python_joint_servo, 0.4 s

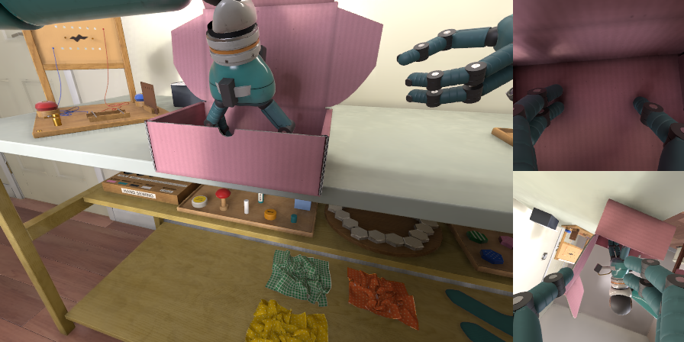R joints 67 54 -27 89 -58 59 3, 574 -73 918, 9 95 -31, -91 -5 -41, 60, tips 0 -39 146, 12 38 146, -12 38 146. L joints 84 58 -57 115 -125 88 -24, 543 144 802, 40 0 -92, -12 -99 -5, 84, tips 0 51 146, 12 -50 147, -12 -50 147. Torso joints 381. Base. Head 17 25. Camera 182 27 936, 86 26 -43, 29 -96 0
right.servo_j([1.168, 0.945, -0.476, 1.554, -1.013, 1.026, 0.055])
right.gripper.move(0.060)
right.move_thumb(0.000, -0.039, 0.146)
right.move_index(0.012, 0.038, 0.146)
right.move_middle(-0.012, 0.038, 0.146)
left.servo_j([1.474, 1.006, -0.995, 2.014, -2.180, 1.533, -0.421])
left.gripper.move(0.084)
left.move_thumb(0.000, 0.051, 0.146)
left.move_index(0.012, -0.050, 0.147)
left.move_middle(-0.012, -0.050, 0.147)
torso.move(0.381)
base.move(0.000, 0.000, 0.000)
head.move(0.296, 0.445)

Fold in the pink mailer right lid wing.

right.servo_j([1.304, 0.887, -0.605, 1.415, -1.027, 1.091, 0.258])
left.servo_j([1.471, 0.994, -1.012, 2.000, -2.193, 1.537, -0.422])
left.gripper.move(0.089)
left.move_thumb(0.000, 0.055, 0.145)
left.move_middle(-0.012, -0.052, 0.148)
head.move(0.294, 0.445)
